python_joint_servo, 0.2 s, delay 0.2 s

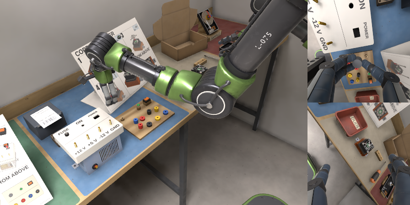R joints -14 -3 117 20 -113 31, 490 -80 185, 57 15 -81, 80 -30 51, 126, tips 0 -75 146, 12 74 147, -12 74 147. L joints 27 19 87 21 -74 146, 584 441 162, -3 0 -100, 99 -11 -3, 11, tips 0 14 145, 12 -14 147, -12 -15 146. Torso joints 793. Base. Camera -107 679 703, 66 -41 -63, -57 -82 -7
right.servo_j([-0.251, -0.047, 2.034, 0.348, -1.964, 0.547])
right.gripper.move(0.126)
right.move_thumb(0.000, -0.075, 0.146)
right.move_index(0.012, 0.074, 0.147)
right.move_middle(-0.012, 0.074, 0.147)
left.servo_j([0.479, 0.324, 1.522, 0.372, -1.288, 2.550])
left.gripper.move(0.011)
left.move_thumb(0.000, 0.014, 0.145)
left.move_index(0.012, -0.014, 0.147)
left.move_middle(-0.012, -0.015, 0.146)
torso.move(0.793)
base.move(0.000, 0.000, 0.000)

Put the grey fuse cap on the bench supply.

left.servo_j([0.642, 0.431, 1.389, 0.282, -1.214, 2.681])
left.gripper.move(0.000)
left.move_thumb(0.000, 0.006, 0.142)
left.move_index(0.012, -0.006, 0.144)
left.move_middle(-0.012, -0.008, 0.144)
